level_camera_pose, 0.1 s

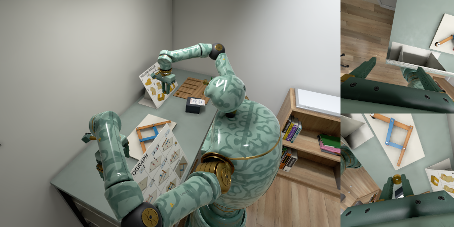R -22 620 985, 1 100 1, -77 0 64, 22. L -193 593 421, 0 100 0, 43 0 90, 110. Base. Camera 937, 0 63 78, 100 -1 0
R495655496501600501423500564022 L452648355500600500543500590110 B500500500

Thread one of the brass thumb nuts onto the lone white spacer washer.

R495655497500600500423500564000 L452648356500600500543500590110 B500499500
